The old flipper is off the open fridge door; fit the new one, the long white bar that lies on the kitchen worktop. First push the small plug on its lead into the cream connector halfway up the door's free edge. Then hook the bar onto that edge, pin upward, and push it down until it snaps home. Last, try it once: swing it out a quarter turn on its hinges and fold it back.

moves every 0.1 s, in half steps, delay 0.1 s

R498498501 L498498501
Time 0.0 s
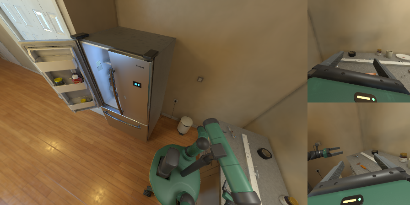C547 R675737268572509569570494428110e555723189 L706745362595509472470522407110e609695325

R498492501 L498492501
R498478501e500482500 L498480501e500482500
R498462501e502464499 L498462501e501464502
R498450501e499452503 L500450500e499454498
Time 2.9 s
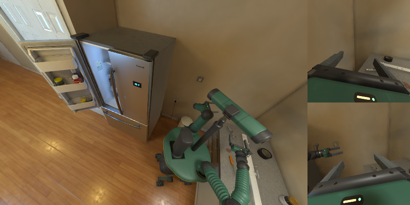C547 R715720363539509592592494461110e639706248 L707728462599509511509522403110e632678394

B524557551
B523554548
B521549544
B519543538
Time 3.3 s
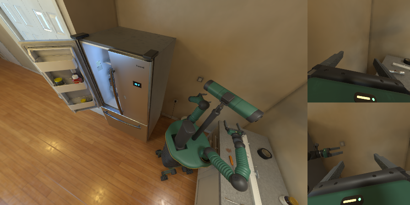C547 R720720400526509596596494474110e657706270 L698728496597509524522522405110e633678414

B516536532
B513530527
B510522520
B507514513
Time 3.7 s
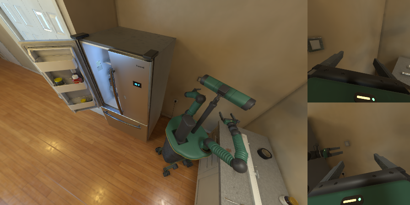C547 R719720430515509598599494485110e672706295 L687728523593509535532522408110e632678435

hold
hold
hold
R499496494
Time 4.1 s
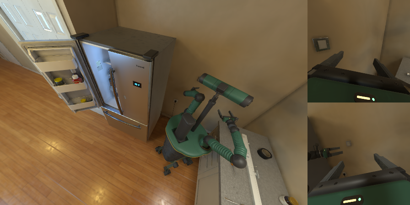C547 R719720433514509599599494487110e673706296 L686728525593509536534522409110e632678436

hold
hold
hold
hold
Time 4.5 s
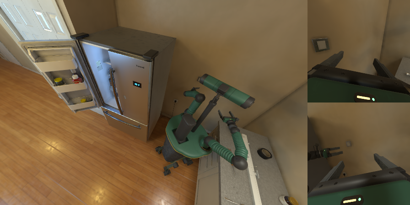C547 R719720433514509599599494487110e674706297 L686728525593509537534522409110e632678437

hold
hold
hold
R525466499498496485495 L510498494498506501460
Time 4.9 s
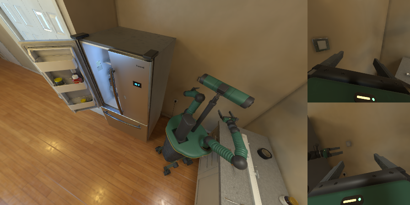C547 R719720433514509599599494487110e674706297 L686728525593509537534522409110e632678437

R550436499495494471500 L522498490498512504460
R562436499493492465500 L526498489496514505460
R562450499493492465500 L525500490496514505460
R561464497492494466500 L527498487496516505460
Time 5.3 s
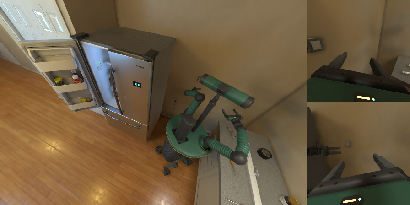C547 R729709432511510599596473492105e674697305 L690728523595512529526521406070e631678439

R559478494492494466500 L526496485496516505463
R552492491490492467500 L524498486499514505500
R550504490487492466500 L523498484499514505500
R549512488485492467500 L525498483496514505500
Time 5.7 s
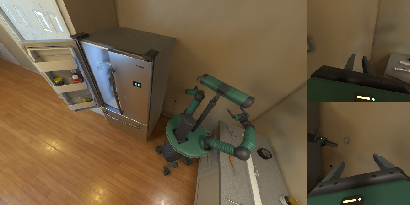C547 R742706431508516598586449501105e680694311 L696728520597517518514520403026e631677441

R545518486485492467500 L523498484496514505500
R541526483485492470500e524494518 L523498484496514505500
R537532481483490471500e523496516 L522496483496514505500
R534538478483490471500e524500514 L519498482497514506500
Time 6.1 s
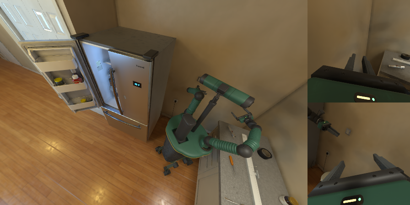C547 R751710428507524597573433511105e685693313 L701728517598520508505517402026e631677443

R533542474483488471500 L519498482499514505500
R530544471481488472500 L521496481498514504500
R527546471481486472500 L521496481496514505500
R525550467480486473500 L518496480497514506500
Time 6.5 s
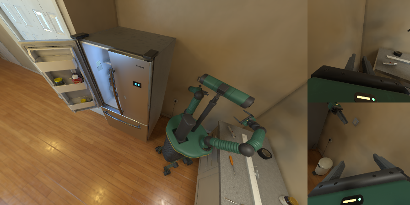C547 R759721422504536593553420529105e692695316 L707728513597525496492514401026e631677446

R523552464480484473500 L518496480499514505500
R520552458479484475500 L518496480499514505500
R519554457479484475500 L518496480497514506500
R518554455479482475500 L517496478497516506500
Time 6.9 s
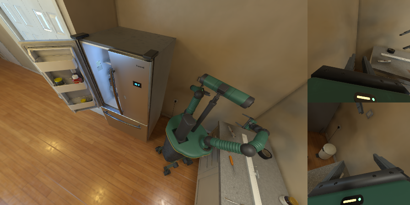C547 R764731415501548588535417544105e695696316 L711728509595529487482512402026e632677448

R518554451478480478500 L517496478498516504500
R516554447478480478500 L517496478499514505500
R515554445478480478500 L517494478497514506500
R514552444477478481500 L516494477499514505500
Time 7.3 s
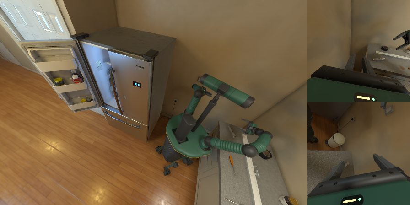C547 R769746403499562578510422562105e700699315 L716728504591534474470509405026e632677452

R513552442477478481500 L515494478499514505500
R511550438477478481500 L515492478499514505500
R510548434477476484500 L514492476499514505500
R509546432475476485500 L514492476499514505500
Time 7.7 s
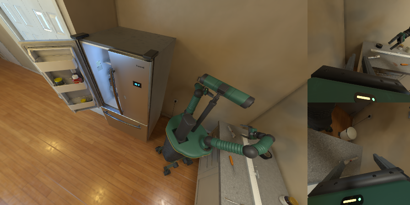C547 R772757390496574567488433574105e703702314 L720727499586537464459506409026e633677455

R511546431475476485500e514514496 L515492475500514507500
R511542431476476486500 L514492476500514507500
R511538427477476488500 L514490476499514505500
R510536425477474488500 L514488476499514505500
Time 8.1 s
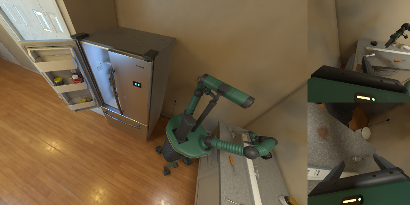C547 R774766377494584554470447579105e705704314 L723726494580541457451504413026e634677457

R508536426475474489500 L512488477501514506500
R509532423473474490500 L511488475501514506500
R508526422474474492500 L510486473501514506500
R508522419475474493500 L511484475501514506500
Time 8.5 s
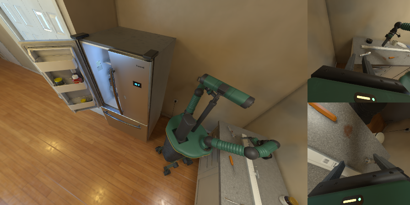C547 R777774360492593536450465579105e707705314 L726724489573545448442501419026e635678459

R508520419475474493500e511510498 L511482475501514506500
R507518420474474494500e509510499 L510480473503514505500
R507514420473474497500e509506504 L509480472503514505500
R507508420473474497500e510504506 L510476473503514505500
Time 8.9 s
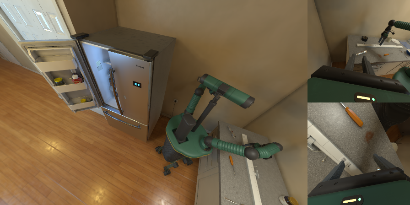C547 R779780340491598515432483572105e709708314 L729720482564550441433499426026e637678462

R507504420474474499500 L510474473503514505500
R504502419472474500500 L507472473505514504500
R505500421472474500500 L507468475505512501500
R503498422471476503500 L505464476505512501500
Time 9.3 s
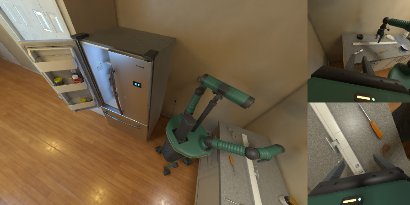C547 R781782323490599494419496559105e710708315 L732715477555554437425499434026e639679464

R502496423472476504500 L505462476505510501500
R503494425471476505500e505502504 L504460479505510501500
R501494430472478504500e504502500 L503460482504508500500
R500496456482486501500 L501476490
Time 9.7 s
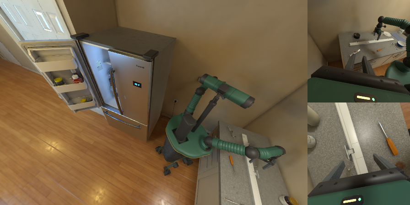C547 R782782308490596475411502545105e711708316 L733708472550557436421500439026e641679465

R498496485
L497496502
hold
hold
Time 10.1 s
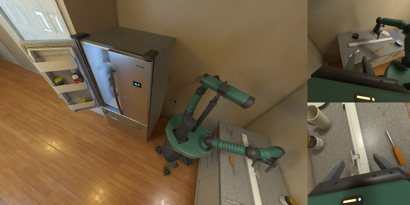C547 R782782302491594467408505539105e711708315 L734705471549558435420501440026e642679465

hold
R497496502 L494496501
R495494503 L493496504
hold
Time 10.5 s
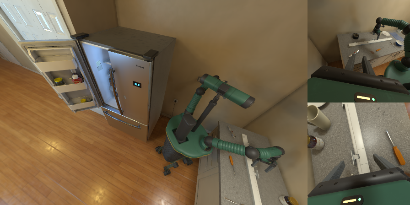C547 R782781302491594467408505539105e711707315 L734705471549558435420501440026e641679465

hold
hold
R493530488
R488564475
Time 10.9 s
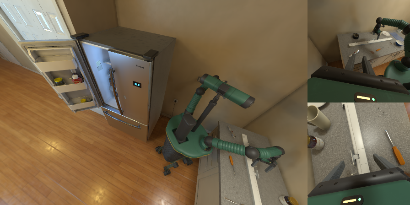C547 R782782302491594467408505539105e711707315 L734705471549558435420501440026e641679465

R487576470
R488570472500500500500e502530476
R490558478
R490546483
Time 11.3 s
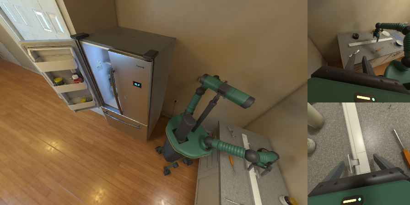C547 R779800295490594467408504540105e711714310 L734705471549558435420501440026e641680465

R492536486
R494528490
R495514496
R497502499
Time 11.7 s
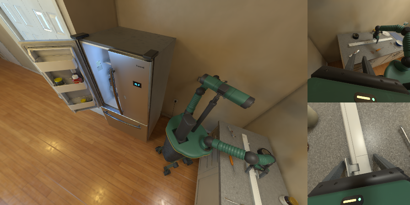C547 R778807293490594467408504540105e711716308 L734705471549558435420501440026e641680465

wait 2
R497496502
hold
R498496501500500500460
R498496501500500500460
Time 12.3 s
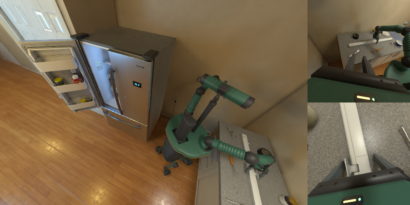C547 R778807293490594467408505539104e711716308 L734705471549558435420501440026e641680465

R497496502500500500460
R497496502500500500460
R497496502500500500460
R498496501500500500490
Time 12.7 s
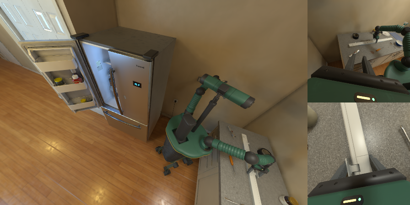C547 R778807293490594467408504540072e711716308 L734705471549558435420501440026e641680465

R498496501500500500490
R498496501500500500490
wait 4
R498470501
R498442501499500498500
R498414501498500492500e476464507
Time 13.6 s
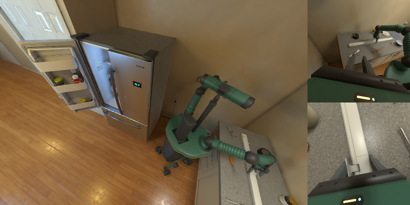C547 R779802293491594467408505539072e710714309 L734705471549558435420501440026e642680465

R493396504496500489500e466456508
R493392508499500482500
R494396513504500475500
R496402516505498469500
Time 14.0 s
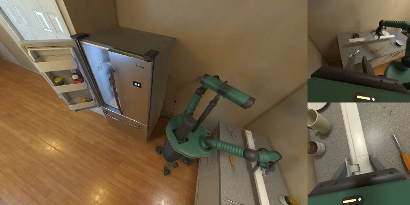C547 R779784294501594467409515538072e703705310 L734705471549558435420501440026e642680465

R495404519505498469500e426448515
R491402528506498474500e434458517
R490402538510498478500
R489402545513498483500
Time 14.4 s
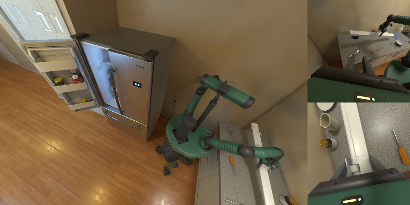C547 R778762300525593475413534537072e682692314 L734705471549558435420501440026e642680465

R488402551515498487500
R486406559516498491500
R484410565517496493500e483490510
R484412569518496494500
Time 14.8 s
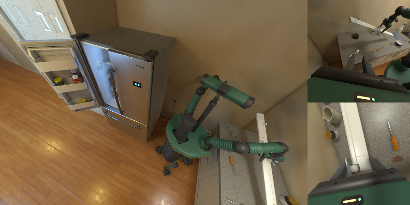C547 R776743312534593488415536540072e675688318 L734705471549558435420501440026e642680465

R484412572519496493500
R481416576520494495500
R481420578520494498500
R480422581520494498500
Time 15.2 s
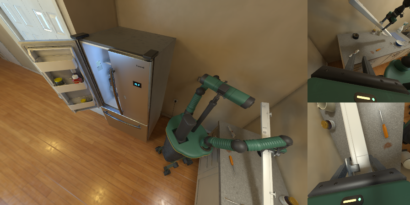C547 R773728325537593501415533541072e673687320 L734705471549558435420501440026e642680465

R480424585520492498500
R479426588521490500500
R478428589522490501500
R476432590522490501500
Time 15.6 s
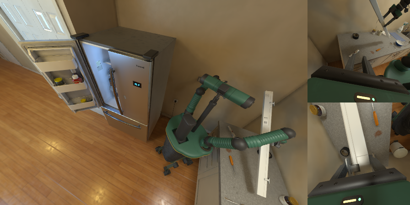C547 R769714343536592516413527541072e674685323 L734705471549558435420501440026e642680465

R477434592522490501500
R476436595523488500500
R477438596523486500500
R474442596523486503500
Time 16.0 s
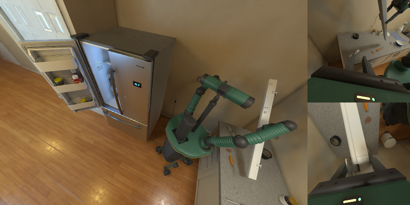C547 R765701363533588533410519538072e679684327 L734705471549558435420501440026e642680465

R475444597523486503500 L496496500
R475448600524484502500
R475450600526480501500
R472452599525480504500
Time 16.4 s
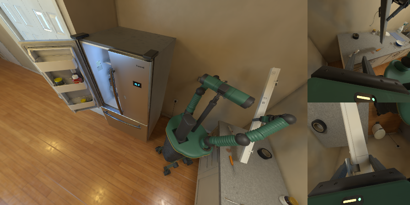C547 R760690387524581554405509529072e686684332 L734705471549558435420501440026e641680465

R472456599526480506500
R475462597528478505500
R477468592527476503500
R476474583527476503500
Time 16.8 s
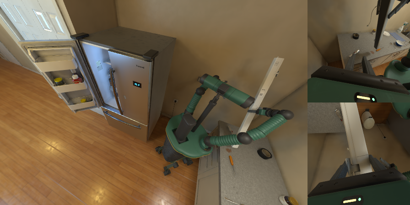C547 R756683406513570570401502516072e692686334 L734705471549558435420501440026e641680465

R478478578528478505500
R479484568528476505500
R480490558525476504500
R485498546524476502500
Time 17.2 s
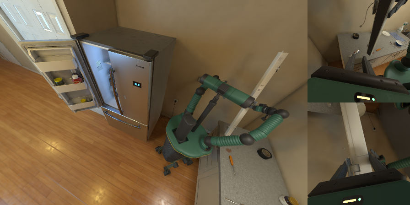C547 R752680423497555584400498498072e700689334 L734705471549558435420501440026e641680465

R487502538524474502500
R490506527524474502500
R493508520522476501500e551546489
R493506508513486502500
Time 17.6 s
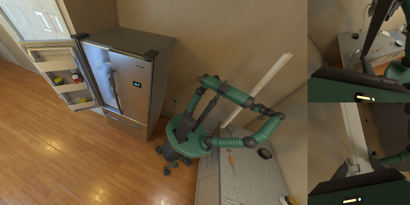C547 R751682431478536591403500477072e712699330 L734705471549558435420501440026e641679465

hold
hold
R493492500
hold
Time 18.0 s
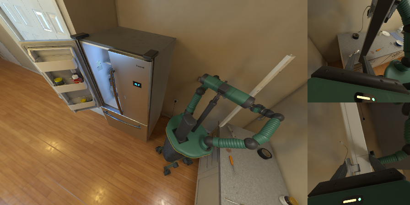C547 R750682432476535591403500475072e713700330 L734705471549558435420501440026e641679465

hold
hold
hold
hold
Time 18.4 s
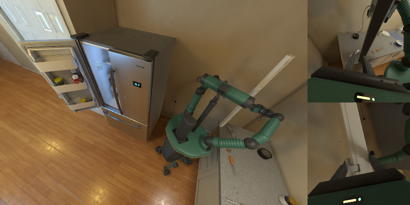C547 R750682432476535591403500475072e713700330 L734705471549558435420501440026e641679465

hold
R495494499503500501500 B497499500
B492496500
B487494500
